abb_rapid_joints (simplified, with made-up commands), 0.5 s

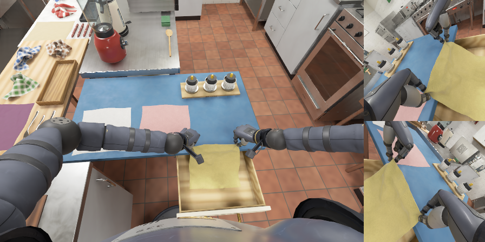R joints 59 62 -116 99 -1 -17 79, 429 -287 889, 0 0 -100, 87 50 0, 0, tips 15 38 125, 17 52 126, 6 45 63, -10 43 56, -22 42 51. L joints 57 13 -110 87 17 -44 70, 429 -76 889, 0 0 -100, -74 67 0, 0, tips 16 -39 125, 17 -52 126, 6 -45 63, -10 -43 56, -22 -41 51. Torso joints 913. Base. Head -5 58. Camera 119 -6 1610, 53 -5 -85, -9 -100 0
T_ROB_R: MoveAbsJ [59.3,61.8,-115.7,98.5,-1.5,-16.6,78.9], v10, fine, tool0;
T_ROB_R: g_MoveTo 0.0;
T_ROB_R: Set_thumb [14.6,37.7,125.4];
T_ROB_R: Set_index [16.5,51.9,125.7];
T_ROB_R: Set_middle [6.4,44.9,62.6];
T_ROB_R: Set_ring [-10.0,43.3,55.7];
T_ROB_R: Set_little [-21.8,41.9,51.1];
T_ROB_L: MoveAbsJ [56.7,12.6,-110.4,87.0,16.7,-44.1,69.9], v10, fine, tool0;
T_ROB_L: g_MoveTo 0.0;
T_ROB_L: Set_thumb [15.6,-38.7,125.3];
T_ROB_L: Set_index [16.5,-52.2,125.8];
T_ROB_L: Set_middle [6.2,-44.7,62.6];
T_ROB_L: Set_ring [-10.0,-43.1,55.9];
T_ROB_L: Set_little [-21.8,-41.5,50.7];
Set_torso [913.1];
Set_base [0.0,0.0,0.0];
Set_head [-5.0,57.9];

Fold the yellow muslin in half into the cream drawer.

T_ROB_R: MoveAbsJ [51.6,65.9,-110.8,103.8,-9.2,-19.5,81.7], v100, fine, tool0;
T_ROB_R: Set_thumb [15.8,51.2,121.0];
T_ROB_R: Set_index [18.8,40.9,121.7];
T_ROB_R: Set_middle [6.4,44.9,62.5];
T_ROB_R: Set_ring [-10.2,43.5,55.5];
T_ROB_R: Set_little [-21.4,41.9,51.1];
T_ROB_L: MoveAbsJ [53.8,13.7,-111.3,92.5,11.1,-49.0,73.7], v100, fine, tool0;
T_ROB_L: g_MoveTo 0.2;
T_ROB_L: Set_thumb [16.0,-50.7,121.6];
T_ROB_L: Set_index [18.5,-40.9,121.7];
T_ROB_L: Set_middle [6.2,-44.7,62.5];
T_ROB_L: Set_ring [-10.1,-43.3,55.7];
T_ROB_L: Set_little [-21.4,-41.5,50.7];
